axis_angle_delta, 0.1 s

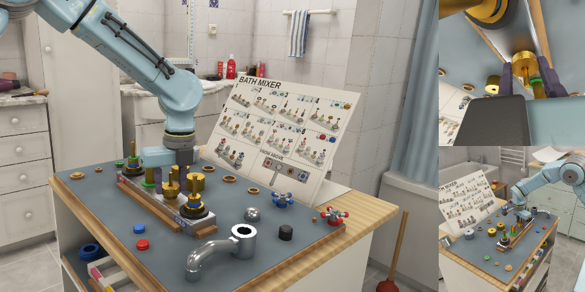R 582 11 873, 0 0 -100, -95 30 0, 38. Base. Camera 188 -541 1179, 64 70 -30, 75 -66 4

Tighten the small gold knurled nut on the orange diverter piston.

position: -0.5 -0.9 -0.1; rotation: 0.00 0.00 -1.00 27.0; gripper: 2.9
base: 0.0 0.0 0.0
